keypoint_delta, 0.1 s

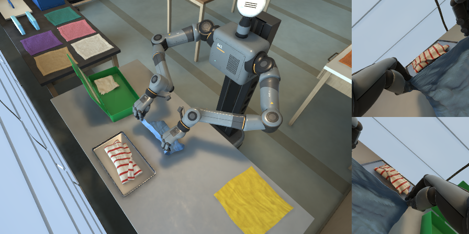R -160 966 724, -16 98 -14, -73 -21 -65, 0, tips 14 45 123, 24 50 125, 6 52 127, -13 48 121. L -22 977 560, -17 98 -11, 80 20 56, 0, tips 12 -44 123, 24 -48 124, 6 -53 127, -13 -48 121. Base. Camera 1106, 2 80 60, 100 -3 0

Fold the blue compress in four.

R487513490500499500500499500t508534480i498476487m500485491r499500500 L488512491499500499499500499t510465480i498521488m500517490r500500500 B500500500
